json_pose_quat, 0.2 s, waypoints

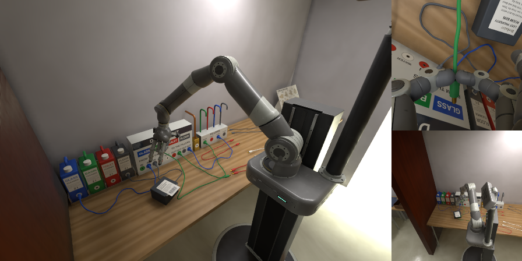R 334 -564 208, 12 -3 -99, 81 58 8, 0, tips 0 -15 159, 30 92 178, 0 8 161, -30 91 178. Base. Camera 681 270 841, -51 -71 -48, -81 59 -1
{"arm": {"position": [0.334, -0.564, 0.208], "rotation": [0.059, 0.460, 0.886, 0.012], "gripper": 0.000, "thumb": [0.000, -0.015, 0.159], "index": [0.030, 0.092, 0.178], "middle": [0.000, 0.008, 0.161], "ring": [-0.030, 0.091, 0.178]}, "base": [0.000, 0.000, 0.000]}

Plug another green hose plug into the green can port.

{"arm": {"position": [0.334, -0.564, 0.209], "thumb": [0.000, -0.004, 0.152], "index": [0.030, 0.093, 0.177], "middle": [0.000, -0.007, 0.151], "ring": [-0.030, 0.093, 0.177]}, "base": [0.018, 0.000, 0.000]}
